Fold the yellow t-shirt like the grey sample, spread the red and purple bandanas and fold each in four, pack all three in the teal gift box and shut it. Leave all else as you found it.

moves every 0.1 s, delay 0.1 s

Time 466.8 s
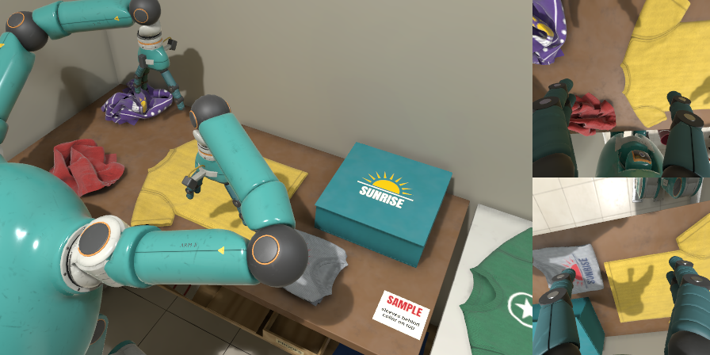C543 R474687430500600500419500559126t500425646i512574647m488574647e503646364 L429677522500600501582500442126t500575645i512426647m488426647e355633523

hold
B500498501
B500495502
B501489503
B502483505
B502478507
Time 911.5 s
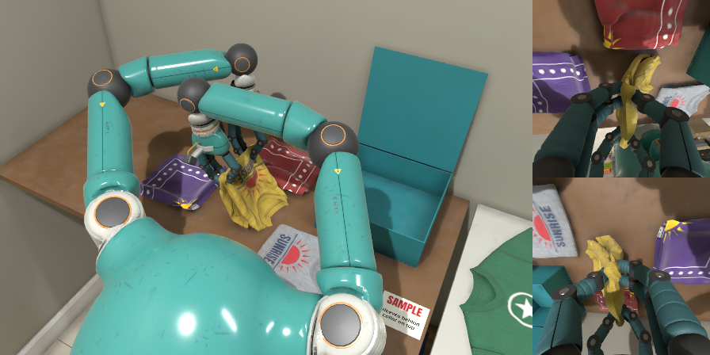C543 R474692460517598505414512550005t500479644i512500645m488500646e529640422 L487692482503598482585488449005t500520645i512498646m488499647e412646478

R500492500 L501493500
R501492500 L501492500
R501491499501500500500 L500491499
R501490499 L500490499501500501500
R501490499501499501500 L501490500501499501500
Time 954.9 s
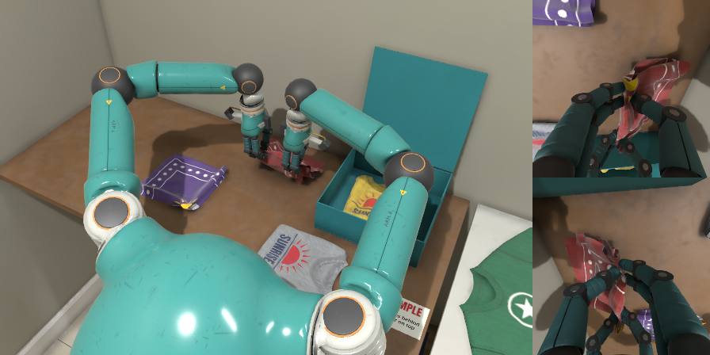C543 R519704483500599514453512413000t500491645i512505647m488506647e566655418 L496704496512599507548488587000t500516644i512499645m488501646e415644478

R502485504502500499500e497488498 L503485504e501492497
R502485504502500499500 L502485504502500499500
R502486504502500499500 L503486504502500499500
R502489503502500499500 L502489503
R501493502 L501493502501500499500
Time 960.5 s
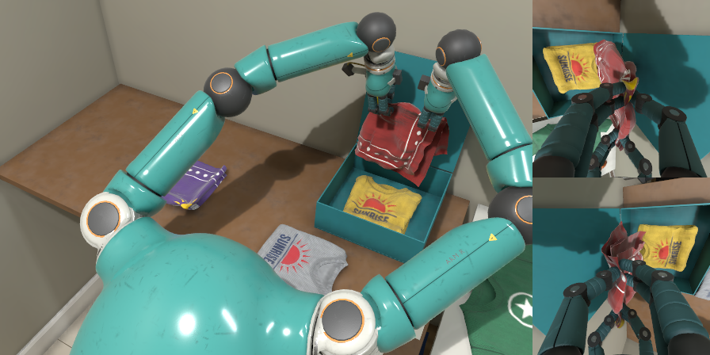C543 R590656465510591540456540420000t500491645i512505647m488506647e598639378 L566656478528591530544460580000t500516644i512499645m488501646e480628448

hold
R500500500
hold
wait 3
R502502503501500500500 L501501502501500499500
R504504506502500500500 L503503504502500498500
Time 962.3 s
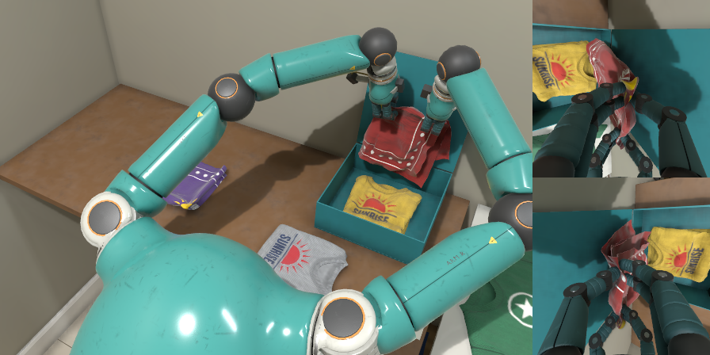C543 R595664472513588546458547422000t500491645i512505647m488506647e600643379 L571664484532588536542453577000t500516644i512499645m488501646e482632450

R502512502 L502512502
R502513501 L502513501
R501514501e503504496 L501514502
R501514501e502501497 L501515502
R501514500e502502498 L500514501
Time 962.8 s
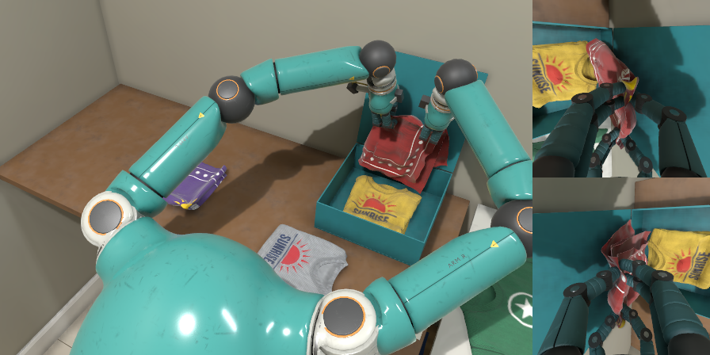C543 R595671473513588547458547423000t500491645i512505647m488506647e601646378 L572671486532588536542453577000t500516644i512499645m488501646e481635452

R500513499e503505498 L500513499
R499512498 L499512497
R498510496 L497510495499500500500
R496509494499500501500 L496509494
R496509492 L496509493
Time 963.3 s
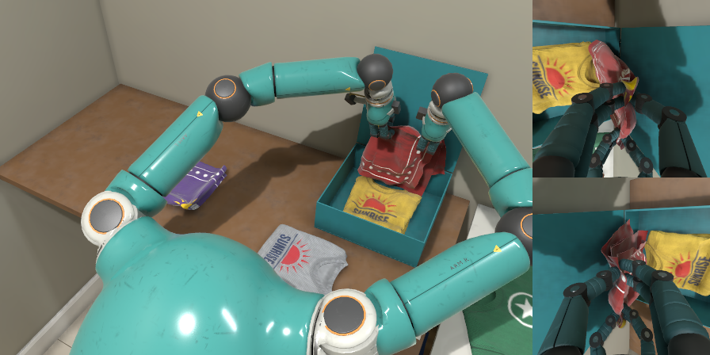C543 R595678472513588546458547423000t500491645i512505647m488506647e603649376 L572678484532588536542453578000t500516644i512499645m488501646e479636455

R496509492 L496509493499500501500
R497509493499499500500 L496509494
R497509495498500501500 L497509494499500501500
R497509495 L497509495
R497509495 L497509495499500501500
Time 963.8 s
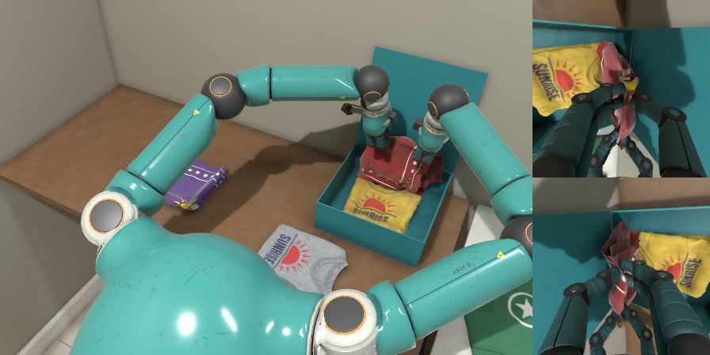C543 R593683468512589544457545422000t500491645i512505647m488506647e605650373 L570683481531589534543455578000t500516644i512499645m488501646e477637458

R498509496499500500500 L497508496
R498508496 L498508496498500500500
R498508496499499501500 L498508496
R498507497499500501500 L498507496499500501500
R499506497499500501500 L498506497
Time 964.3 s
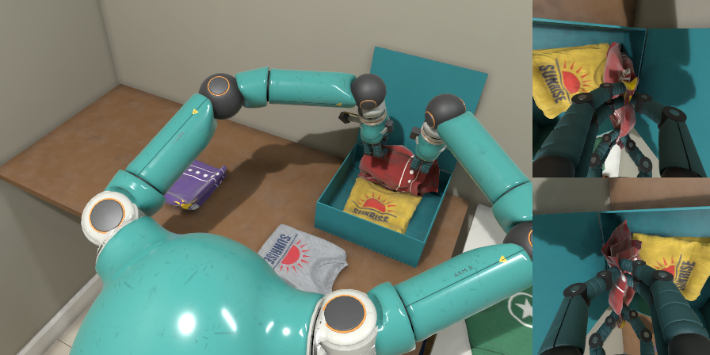C543 R592687466511590543457543421000t500491645i512505647m488506647e606652371 L568687478530590533543457579000t500516644i512499645m488501646e476638459

R499504498 L499504498
hold
hold
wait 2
R500500499499498500500 L499500498499498500500
R499500498499496499500 L498500495499496500500
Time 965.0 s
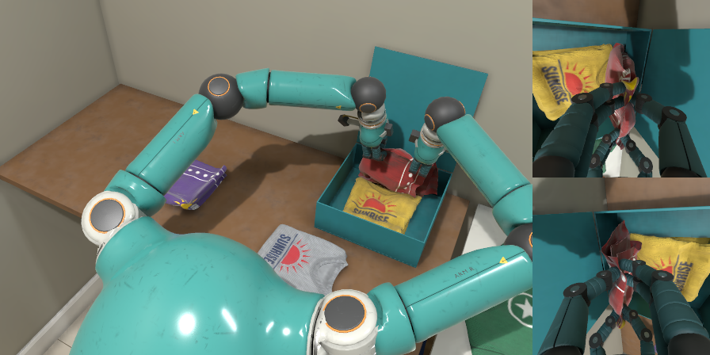C543 R591689465510590543457543421000t500491645i512505647m488506647e606652371 L568689478530590532543457579000t500516644i512499645m488501646e476638460

R499500498499495499500 L497500493499494500500
R499500498500494500500 L496500493500494501500e502493494
R500500498500493501500 L496501493500493501500
R499500498499493500500 L497501492500492500500
R499500499499493500500 L496500491499492500500
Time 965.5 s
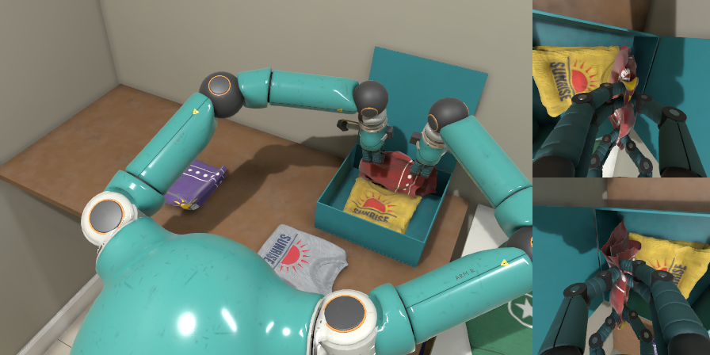C543 R591689464506590542465542416000t500491645i512505647m488506647e606653370 L566689474525590534535458584000t500516644i512499645m488501646e476636458

R498501499500492500500 L496500492499492500500
R499501498500492500500e501498494 L496500492500493500500
R499500498500492500500 L497500491500493501500
R499499498500493501500 L497500492500493501500
R499501499500494501500 L497501493499493500500
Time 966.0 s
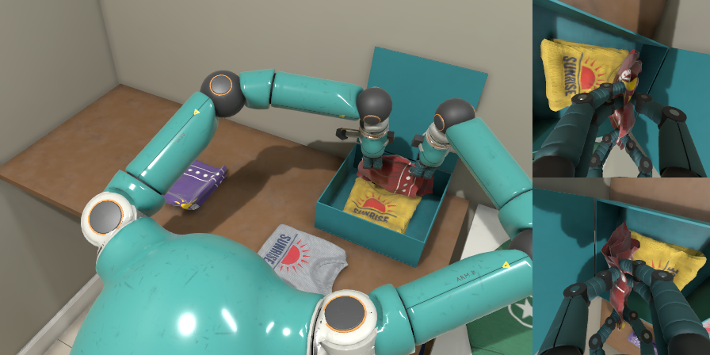C543 R590689463500591542478541412000t500491645i512505647m488506647e607653368 L564689470520591537523459588000t500516644i512499645m488501646e478634455

R499501499499494500500 L497501494499494500500
R499500499499495500500 L498500495500495500500
R499500499500497500500
L500500498
hold
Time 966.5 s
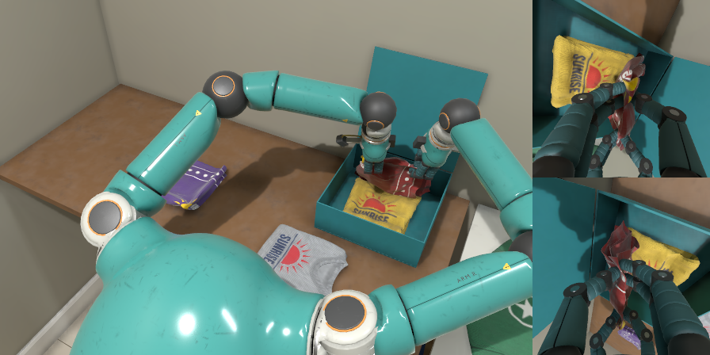C543 R589689462496591541486540410000t500491645i512505647m488506647e607653368 L563689467517591538514459590000t500516644i512499645m488501646e479633453

hold
hold
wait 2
R498502498500501500500 L499502499499501500500
R497505496499503500500 L497504498499502501500
R497507495498504500500 L497506497499503501500
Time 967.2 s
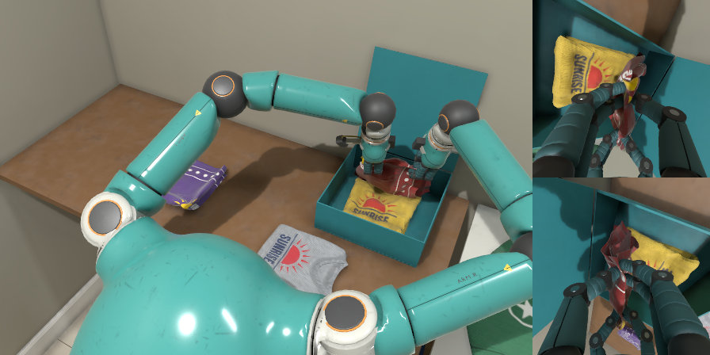C543 R589690462496591541485540410000t500491645i512505647m488506647e607654368 L563690466517591537515460591000t500516644i512499645m488501646e479633454

R497507493498504500500 L497507497499503500500
R497508492498504501500 L497508497498504500500
R496509492498504501500 L496509496497504501500
R496509492498504501500 L496510495497504501500
R496509491497504501500 L496510495497505500500
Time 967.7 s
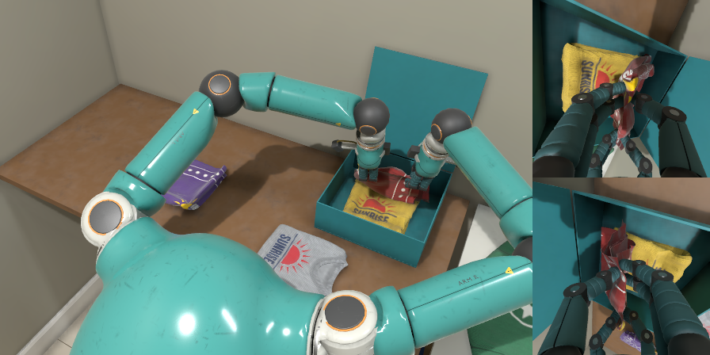C543 R587694458499592538478537410000t500491645i512505647m488506647e608654366 L561694464518593533521464591000t500516644i512499645m488501646e477634456

R495510491497505501500 L497510496497505501500
R495511491497505501500 L497510496497505501500
R496511491496505501500 L497511495496505501500
R495511491496505501500 L496510495496505501500
R495511491496505501500 L496510496496505501500
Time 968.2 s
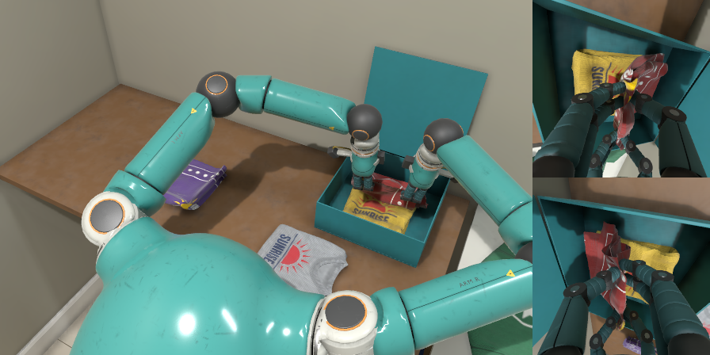C543 R584700453500595532469531410000t500491645i512505647m488506647e608655364 L559700461520595525531470590000t500516644i512499645m488501646e474637460

R496510491495505501500 L497510496496505502500
R496510492495504502500 L498510496496504502500
R496510493496504502500 L498510497496504502500
R496509494496504502500 L497509497496504502500
R496508494496504502500 L497508497496504501500
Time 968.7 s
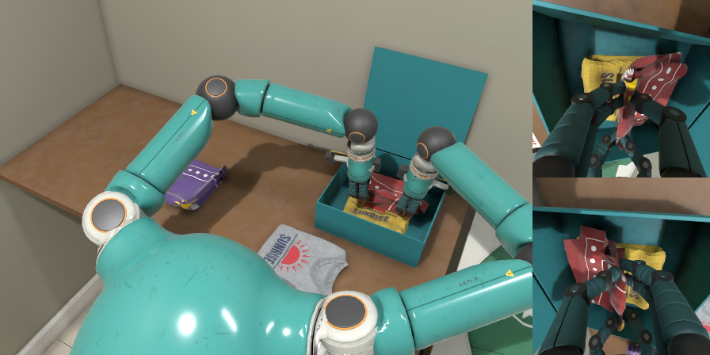C543 R582706448500597525460523411000t500491645i512505647m488506647e608656365 L558705459518597516539478589000t500516644i512499645m488501646e474641463

R496507494497503502500 L498508497496503501500
R497506495497502501500 L498507498497503501500i500510495
R499504497 L499504499
R500502500499501500500
L500500500500500501500
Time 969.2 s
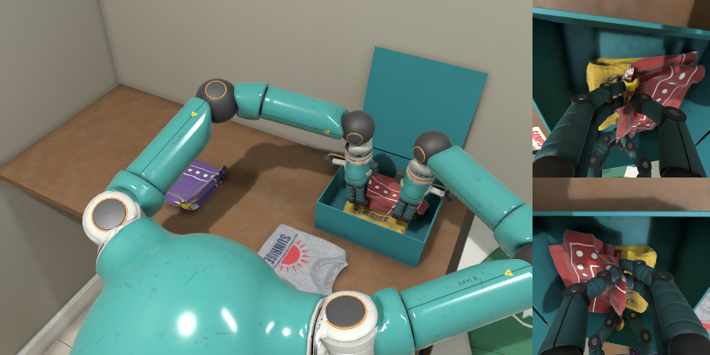C543 R581709446499598520456517412000t500491645i512505647m488506647e609657365 L557709458518598511544483588000t500516644i512499645m488501646e473644465

R500500500
hold
L500500500
R499501498500500501500 L499502499
R498503496500501502500 L499504497499501500500
R497505495499502501500 L498506497498502500500
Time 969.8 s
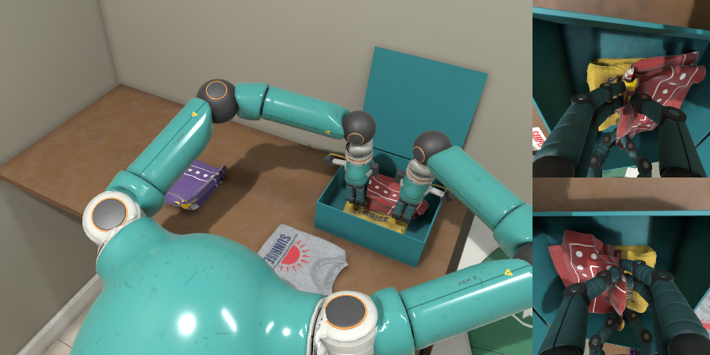C543 R580709445498598520456517412000t500491645i512505647m488506647e609657365 L556709457517598511544483588000t500516644i512499645m488501646e473644465

R497506495e500498498 L497506496498502500500
R497505495498501501500e500497498 L497505497
R497504495 L498504497499501501500
R499503497499501501500
hold
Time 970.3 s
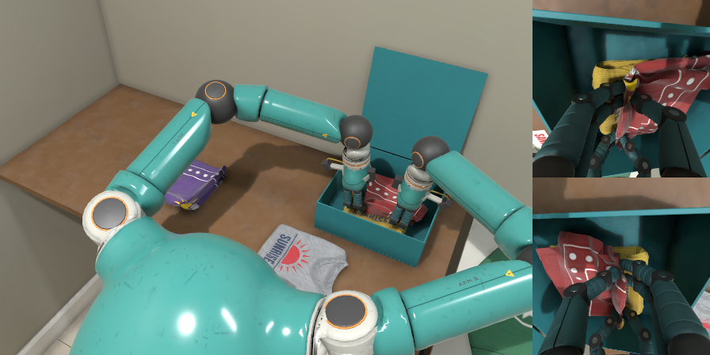C543 R579712443497598518453514413000t500491645i512505647m488506647e609657364 L555712456516598508547486587000t500516644i512499645m488501646e473645466

R500500500
hold
hold
R500500500499500500500 L499500499498500501500
R499500499497500501500t500511494i500491495m500492495 L498500499497500502500t500489496i500505497m500507496
R499500499496500501500t500497499i500506499m500506499 L498501499497500502500t500500499i500490500m500490499
